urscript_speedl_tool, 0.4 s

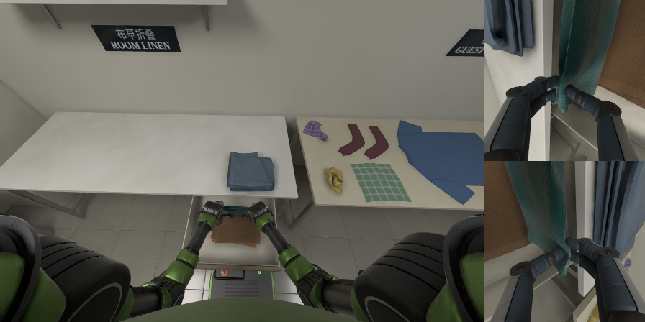R 76 965 337, 3 77 64, 2 -64 77, 0, tips 0 -5 141, 12 10 145, -12 10 145. L -126 966 343, 2 77 64, -3 64 -77, 6, tips 0 8 141, 12 -14 146, -12 -16 146. Base. Head 0 55. Camera 1802, 0 82 57, 100 0 0

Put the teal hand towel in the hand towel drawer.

speedl(in_tool([0.000, -0.134, 0.021, 0.05, 0.00, 0.00]), a=5) # right
rq_move(255) # right
set_thumb([0.000, 0.000, 0.000]) # right
set_index([0.000, 0.000, 0.000]) # right
set_middle([0.000, 0.000, 0.000]) # right
speedl(in_tool([0.000, 0.132, 0.020, -0.05, 0.00, 0.00]), a=5) # left
rq_move(255) # left
set_thumb([0.000, 0.000, 0.000]) # left
set_index([0.000, 0.000, 0.000]) # left
set_middle([0.000, 0.000, 0.000]) # left
set_base([0.000, 0.000, 0.000])
set_head([0.00, 0.00])
